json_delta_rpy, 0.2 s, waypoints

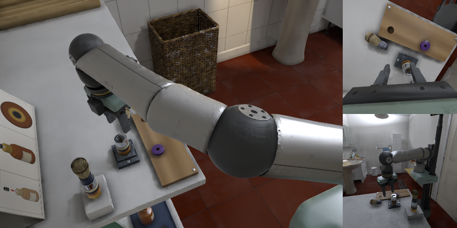R 493 479 100, -1 -7 -100, -89 -45 4, 50. Camera -20 505 636, 65 -22 -73, -39 -92 -6

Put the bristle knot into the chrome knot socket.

{"arm": {"position": {"x": 20.0, "y": -5.0, "z": -7.6}, "rotation": {"roll": -1.9, "pitch": 1.7, "yaw": 14.7}}}
